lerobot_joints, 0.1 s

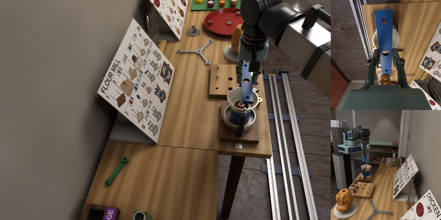R joints 22 97 70 67 0 -98 -144, 596 -224 235, 0 1 -100, 85 52 0, 32. Torso joints 695. Camera 377 333 779, 48 -44 -76, -76 -64 -11
{"j1.pos": 22.4, "j2.pos": 97.5, "j3.pos": 69.8, "j4.pos": 66.5, "j5.pos": 0.2, "j6.pos": -97.8, "j7.pos": -143.7, "grip.pos": 33, "t1.pos": 695.2}

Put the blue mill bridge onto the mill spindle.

{"j1.pos": 22.4, "j2.pos": 97.1, "j3.pos": 69.5, "j4.pos": 66.1, "j5.pos": 0.1, "j6.pos": -97.4, "j7.pos": -143.6, "grip.pos": 24, "t1.pos": 695.2}
